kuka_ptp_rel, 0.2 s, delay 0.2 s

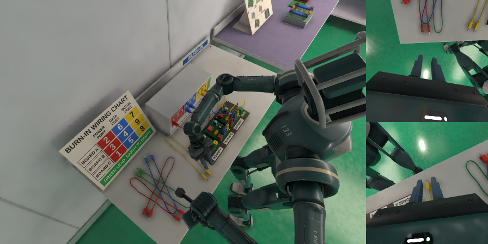R joints 77 5 -90 77 115 -75 -77, 363 117 116, -49 37 -79, 61 79 0, 22. L joints -26 104 31 116 103 -83 -7, 382 375 228, 7 -5 -100, -64 -77 -1, 22. Torso joints 418. Base. Camera 400 536 1055, 12 -55 -82, -98 -22 1

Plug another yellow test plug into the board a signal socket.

R: PTP_REL {A1 -0.58, A2 -0.33, A3 -0.81, A4 -0.86, A5 -0.04, A6 0.71, A7 -0.88}
L: PTP_REL {A1 0.13, A2 0.06, A3 0.08, A4 -0.06, A5 0.15, A6 -0.17, A7 -0.01}
SET_torso({t1 -1.3})
